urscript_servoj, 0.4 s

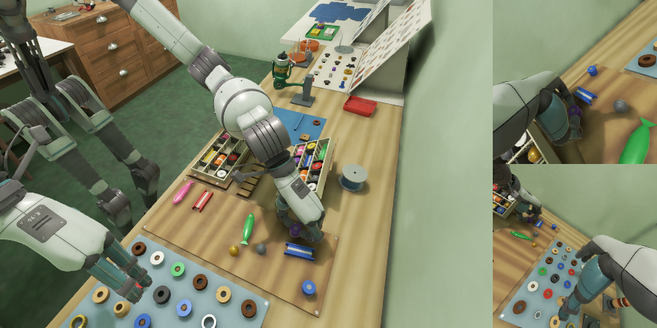R joints 26 34 3 129 30 -93 19, 583 -333 171, 0 0 -100, 100 0 0, 119, tips 21 -14 152, 30 130 154, 6 130 155. L joints 63 14 -50 78 20 -63 31, 836 -44 12, 4 -2 -100, -96 27 -5, 11, tips 24 -34 133, 26 -78 135, 9 -54 93. Torso joints 493. Base. Camera 876 -366 582, -33 60 -73, 89 45 -3
servoj([0.4557, 0.6007, 0.0450, 2.2582, 0.5281, -1.6210, 0.3390]) # right
rq_move(0) # right
set_thumb([0.021, -0.014, 0.152]) # right
set_index([0.030, 0.130, 0.154]) # right
set_middle([0.006, 0.130, 0.155]) # right
servoj([1.0948, 0.2390, -0.8718, 1.3625, 0.3453, -1.0925, 0.5430]) # left
rq_move(231) # left
set_thumb([0.024, -0.034, 0.133]) # left
set_index([0.026, -0.078, 0.135]) # left
set_middle([0.009, -0.054, 0.093]) # left
set_torso([0.493])
set_base([0.000, 0.000, 0.0000])

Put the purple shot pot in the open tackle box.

servoj([1.1020, 0.2425, -0.8664, 1.3826, 0.3514, -1.1157, 0.5424]) # left
rq_move(255) # left
set_thumb([0.025, -0.040, 0.132]) # left
set_index([0.027, -0.073, 0.133]) # left
set_middle([0.009, -0.054, 0.086]) # left
